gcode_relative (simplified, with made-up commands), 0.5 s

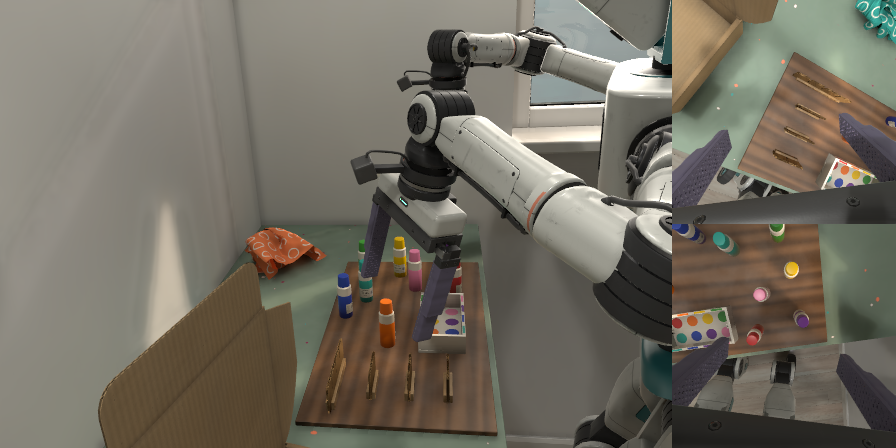R 431 -89 238, 0 0 -100, 0 -100 0, 128. L 369 373 225, 27 -3 -96, 76 -60 23, 128. Base. Camera 95 1050 631, 43 -82 -37, -90 -44 -7

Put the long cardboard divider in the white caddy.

T2 G91 G1 X52.2 Y-31.4 Z-45.1 A-5.0 B-3.1 C14.8 S128.0
